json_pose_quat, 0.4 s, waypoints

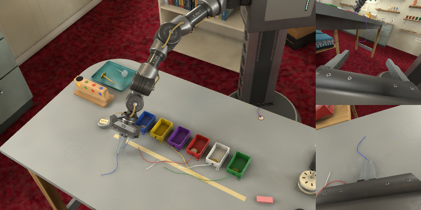R 641 -809 878, 56 -42 -72, -60 -80 0, 0. L 474 137 744, -14 -98 -13, -99 14 -3, 110. Camera 1514 -609 2062, -68 -2 -73, 7 99 -8
{"right": {"position": [0.641, -0.809, 0.878], "rotation": [0.117, 0.879, -0.296, 0.356], "gripper": 0.000}, "left": {"position": [0.474, 0.137, 0.744], "rotation": [0.492, 0.484, -0.573, 0.441], "gripper": 0.110}}

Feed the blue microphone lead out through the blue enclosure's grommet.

{"right": {"position": [0.646, -0.813, 0.878], "rotation": [0.122, 0.876, -0.294, 0.363]}}
